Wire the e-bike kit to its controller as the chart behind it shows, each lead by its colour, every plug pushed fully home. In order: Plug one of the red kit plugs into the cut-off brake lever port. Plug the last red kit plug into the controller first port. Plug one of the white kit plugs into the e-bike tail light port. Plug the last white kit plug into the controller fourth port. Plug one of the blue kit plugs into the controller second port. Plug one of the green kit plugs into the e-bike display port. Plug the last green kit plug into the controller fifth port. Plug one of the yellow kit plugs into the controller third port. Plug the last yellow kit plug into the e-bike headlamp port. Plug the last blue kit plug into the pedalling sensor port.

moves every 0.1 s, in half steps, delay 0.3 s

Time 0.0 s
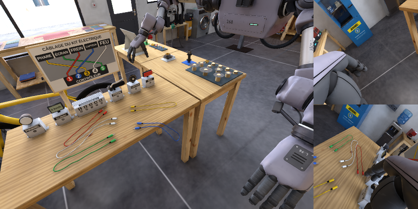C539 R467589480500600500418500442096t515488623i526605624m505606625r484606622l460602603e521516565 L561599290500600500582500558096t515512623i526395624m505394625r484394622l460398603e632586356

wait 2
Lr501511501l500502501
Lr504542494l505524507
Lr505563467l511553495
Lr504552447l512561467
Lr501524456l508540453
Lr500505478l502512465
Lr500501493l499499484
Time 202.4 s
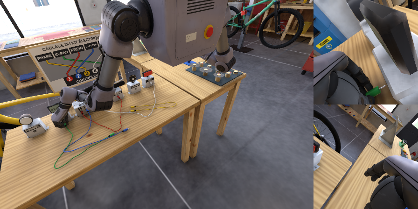C539 R533615534498600498442500582096t515488623i526606624m505606625r484606622l460602603e598598459 L342659408498600502576500565006t514465624i521443626m505445625r488459558l473462553e430596380

hold
hold
hold
hold
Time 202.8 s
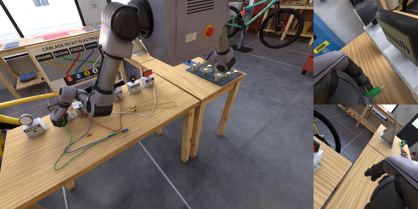C539 R533615534498600498442500582096t515488623i526606624m505606625r484606622l460602603e598598459 L345655406498600503580500561006t514465624i521443626m505445625r488458556l472461551e432597371

L496502505498500499500
L489502511497500497500
L487504517
L487506517498498499500
L491504512
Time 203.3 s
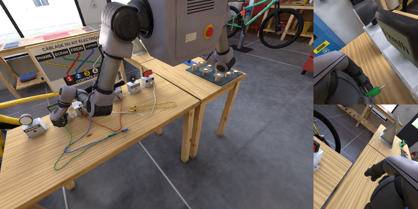C539 R533615534498600498442500582096t515488623i526606624m505606625r484606622l460602603e598598459 L345655406499600502580500561006t514465624i521443626m505445625r488458556l472461551e432597372

L493502508
L493500508
L493500508
L495500507
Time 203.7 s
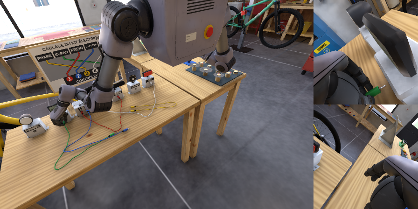C539 R533615534498600498443500582096t515488623i526606624m505606625r484606622l460602603e598598459 L342656409500600501579499561006t514465624i521443626m505445625r488458556l472461551e430596378

hold
hold
hold
hold
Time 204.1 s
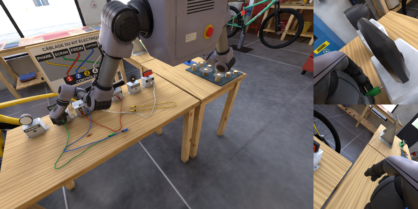C539 R533615534498600498442500582096t515488623i526606624m505606625r484606622l460602603e598598459 L341656411500600501579500561006t514465624i521443626m505445625r488458556l472461551e429596381

L499500502
L499500504
L496500505
hold
L499500504
L499500502
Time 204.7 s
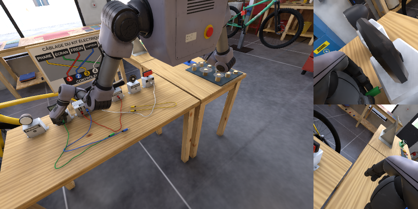C539 R533615534498600498442500582096t515488623i526606624m505606625r484606622l460602603e598598459 L340656411500600501579500561006t514465624i521443626m505445625r488458556l472461551e429596381

hold
hold
L496500505
L495500509
